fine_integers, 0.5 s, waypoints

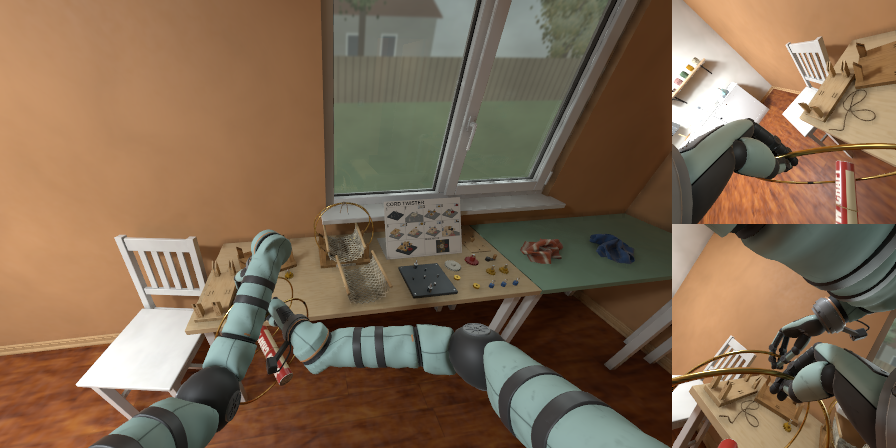R 473 184 1049, 33 58 -75, 73 35 59, 0, tips 11 48 99, 17 35 102, 3 37 104. L 548 235 1056, 2 -6 -100, -12 -99 6, 0, tips 10 -43 102, 18 -40 104, 3 -44 106. Base. Head 0 32. Camera 87 1 1580, 84 0 -54, 0 -100 0
47339,18404,104868,13951,25686,11075,0,1075,4844,9907,1693,3463,10195,288,3685,10405,54777,23505,105633,30782,-1816,413,0,974,-4264,10236,1818,-4005,10438,279,-4428,10617,0,0,0,2,5594

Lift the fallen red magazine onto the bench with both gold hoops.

47429,18589,105682,13843,25691,11291,0,1567,6011,9233,1629,2545,9736,450,3062,10032,54890,23689,106343,30789,-1683,536,0,973,-5254,9824,1716,-3463,10183,358,-3702,10251,-6,8,0,22,5607
